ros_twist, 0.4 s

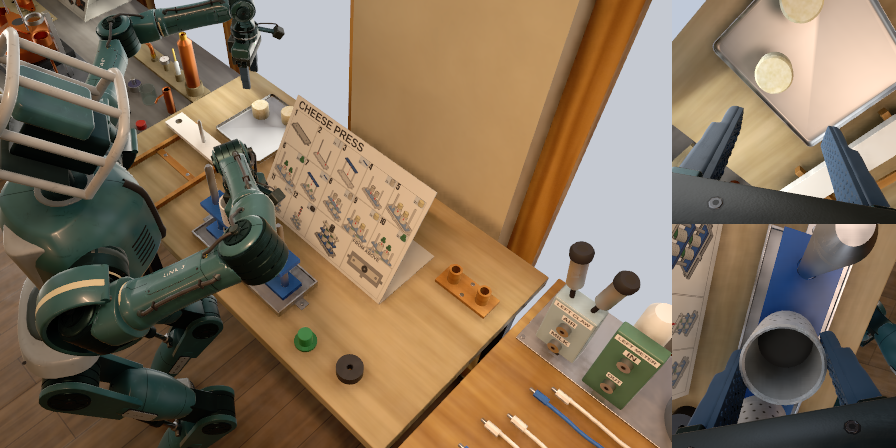R 351 11 160, 14 -9 -99, -50 -86 0, 57. L 420 535 153, -1 0 -100, -42 -91 1, 64. Base. Camera 305 -825 1213, 16 60 -78, 97 -25 0

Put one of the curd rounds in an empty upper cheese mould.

right_twist: {linear: {x: 0.000, y: 0.000, z: 0.000}, angular: {x: 0.00, y: 0.00, z: 0.00}}
right_gripper: {position: 0.075}
left_twist: {linear: {x: 0.122, y: -0.050, z: -0.085}, angular: {x: 0.00, y: -0.01, z: -0.12}}
left_gripper: {position: 0.064}
cmd_vel: {linear: {x: 0.000, y: 0.000}, angular: {z: 0.000}}
